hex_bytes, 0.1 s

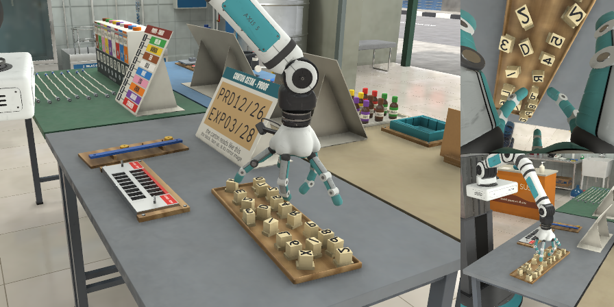R 136 439 994, 0 100 0, 98 0 -19, 158, tips 0 -119 127, 112 -36 129, 16 21 147, -69 95 130, -25 -8 147. Base. Camera 530, 0 34 94, 100 0 0

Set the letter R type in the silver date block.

7FF801868800800800000800800800800800800800800800800800800800800800800800800
